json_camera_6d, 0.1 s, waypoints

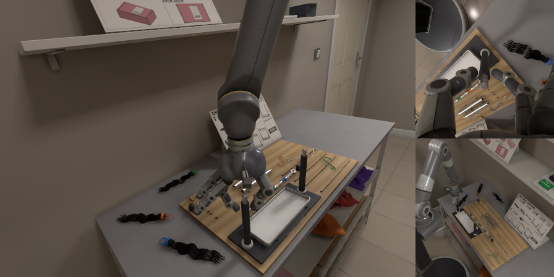R 100 176 578, 13 90 42, -99 8 12, 27, tips 0 -26 176, 30 124 157, 0 24 178, -30 124 157. Base. Camera 588, -12 -90 -42
{"arm": {"position": [0.100, 0.176, 0.578], "rotation": [-0.077, 0.427, -0.901, -0.989, 0.081, 0.123], "gripper": 0.027, "thumb": [0.000, -0.026, 0.176], "index": [0.030, 0.124, 0.157], "middle": [0.000, 0.024, 0.178], "ring": [-0.030, 0.124, 0.157]}, "base": [0.000, 0.000, 0.000]}

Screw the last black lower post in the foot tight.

{"arm": {"position": [0.100, 0.177, 0.578], "rotation": [0.535, 0.293, -0.792, -0.836, 0.320, -0.446], "gripper": 0.026, "thumb": [0.000, -0.025, 0.176], "index": [0.030, 0.124, 0.157], "middle": [0.000, 0.023, 0.178], "ring": [-0.030, 0.124, 0.157]}, "base": [0.000, 0.000, 0.000]}
